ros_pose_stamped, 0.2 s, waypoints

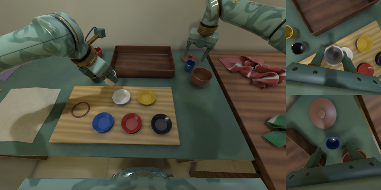R 656 -255 88, 0 0 -100, -42 -91 0, 73. L 498 130 117, 29 -25 -92, -67 -74 -1, 51. Base. Head 0 56. Camera 192 0 438, 56 0 -83, 0 -100 0
right_pose: {position: {x: 0.6561, y: -0.2551, z: 0.0878}, orientation: {x: 0.976, y: -0.217, z: 0.000, w: 0.001}}
right_gripper: {position: 0.0731}
left_pose: {position: {x: 0.4976, y: 0.1304, z: 0.1172}, orientation: {x: 0.915, y: -0.353, z: 0.185, w: 0.065}}
left_gripper: {position: 0.0506}
base: {forward: 0.0000, left: 0.0000, turn_left: 0.000}
head: {pan: 0.000, tilt: 0.978}

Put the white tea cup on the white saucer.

right_pose: {position: {x: 0.6561, y: -0.2551, z: 0.0877}, orientation: {x: 0.976, y: -0.217, z: 0.001, w: 0.001}}
left_pose: {position: {x: 0.4686, y: 0.1051, z: 0.1166}, orientation: {x: 0.908, y: -0.372, z: 0.179, w: 0.071}}
left_gripper: {position: 0.0466}
base: {forward: 0.0002, left: 0.0000, turn_left: 0.000}
